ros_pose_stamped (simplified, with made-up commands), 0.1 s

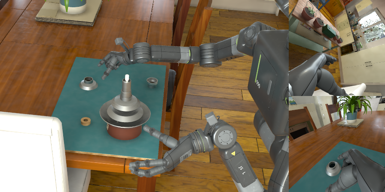R 575 -515 890, 67 7 -74, 11 -99 0, 64, tips 15 -7 124, 15 100 126, 7 43 74, -10 40 65, -22 39 59. L 521 289 1131, 90 -43 -1, -39 -83 41, 96, tips 15 12 123, 21 -106 124, 4 -106 125, -13 -107 122, -28 -104 102. Base. Camera 692 1267 1958, -14 -82 -55, -99 13 6
right_pose: {position: {x: 0.5747, y: -0.5151, z: 0.8895}, orientation: {x: -0.930, y: -0.050, z: -0.363, w: 0.021}}
right_gripper: {position: 0.0637}
right_thumb: {thumb_x: 0.0148, thumb_y: -0.0070, thumb_z: 0.1244}
right_index: {index_x: 0.0148, index_y: 0.1000, index_z: 0.1255}
right_middle: {middle_x: 0.0067, middle_y: 0.0434, middle_z: 0.0737}
right_ring: {ring_x: -0.0100, ring_y: 0.0398, ring_z: 0.0655}
right_little: {little_x: -0.0215, little_y: 0.0392, little_z: 0.0593}
left_pose: {position: {x: 0.5207, y: 0.2889, z: 1.1305}, orientation: {x: 0.710, y: -0.010, z: 0.640, w: 0.294}}
left_gripper: {position: 0.0960}
left_thumb: {thumb_x: 0.0150, thumb_y: 0.0120, thumb_z: 0.1231}
left_index: {index_x: 0.0211, index_y: -0.1056, index_z: 0.1242}
left_middle: {middle_x: 0.0040, middle_y: -0.1062, middle_z: 0.1253}
left_ring: {ring_x: -0.0126, ring_y: -0.1069, ring_z: 0.1215}
left_little: {little_x: -0.0282, little_y: -0.1044, little_z: 0.1022}
base: {forward: 0.0000, left: 0.0000, turn_left: 0.000}

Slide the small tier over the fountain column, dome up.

right_pose: {position: {x: 0.5975, y: -0.5557, z: 0.8632}, orientation: {x: -0.932, y: -0.003, z: -0.363, w: 0.002}}
right_gripper: {position: 0.0638}
right_thumb: {thumb_x: 0.0146, thumb_y: -0.0074, thumb_z: 0.1242}
right_index: {index_x: 0.0148, index_y: 0.1000, index_z: 0.1257}
right_middle: {middle_x: 0.0067, middle_y: 0.0434, middle_z: 0.0738}
right_ring: {ring_x: -0.0099, ring_y: 0.0399, ring_z: 0.0651}
right_little: {little_x: -0.0213, little_y: 0.0392, little_z: 0.0593}
left_pose: {position: {x: 0.5210, y: 0.2888, z: 1.1306}, orientation: {x: 0.710, y: -0.010, z: 0.640, w: 0.295}}
base: {forward: -0.0001, left: -0.0001, turn_left: 0.000}
